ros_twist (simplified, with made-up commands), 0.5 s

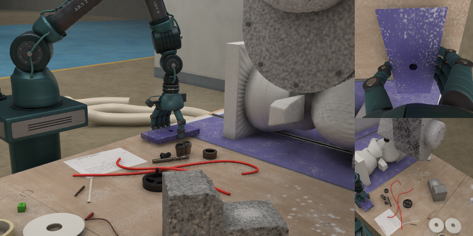R 411 -247 26, 0 0 -100, 4 100 0, 92, tips 0 -57 145, 35 53 147, 12 53 147, -12 53 147, -35 53 147. Camera -614 -1378 512, 66 70 -28, 73 -68 1

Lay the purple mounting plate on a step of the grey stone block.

twist: {linear: {x: 0.000, y: -0.001, z: 0.110}, angular: {x: 0.00, y: 0.00, z: 0.00}}
gripper: {position: 0.077}
thumb: {thumb_x: 0.000, thumb_y: 0.000, thumb_z: 0.000}
index: {index_x: 0.000, index_y: 0.000, index_z: 0.000}
middle: {middle_x: 0.000, middle_y: 0.000, middle_z: 0.000}
ring: {ring_x: 0.000, ring_y: 0.000, ring_z: 0.000}
little: {little_x: 0.000, little_y: 0.000, little_z: 0.000}
